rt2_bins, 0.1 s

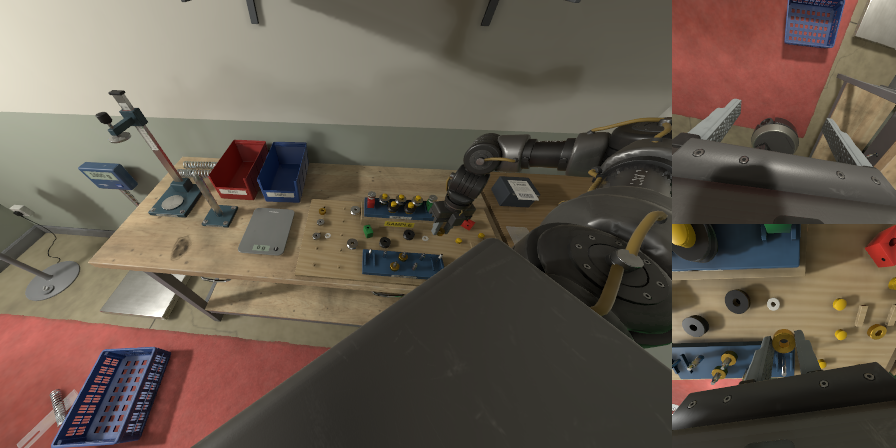R 289 -572 106, 0 -1 -100, -44 -90 0, 29. L 446 758 215, 1 0 -100, 79 -61 1, 110. Base. Head -32 52. Camera 89 -41 697, 54 -33 -78, -54 -84 -1

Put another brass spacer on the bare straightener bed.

0 124 144 126 127 127 119 213 128 128 128 128 128 128 0 128 128 128 128 128
